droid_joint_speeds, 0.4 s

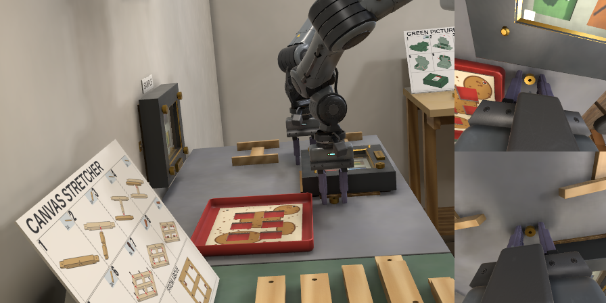R joints 78 48 -124 92 -48 -9 -137, 424 -328 893, 0 0 -100, -100 0 0, 34. L joints 68 16 -110 91 -64 -22 74, 368 53 894, 0 0 -100, -100 0 0, 34. Torso joints 596. Base. Camera 431 1523 1349, 11 -97 -22, -99 -9 -10

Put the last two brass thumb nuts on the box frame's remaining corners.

[0.00, 0.00, 0.00, 0.00, 0.00, 0.00, 0.00, 1.00, 0.00, 0.00, 0.00, 0.01, 0.00, 0.00, 0.00, 1.00, 0.000, 0.000, 0.000, 0.000]
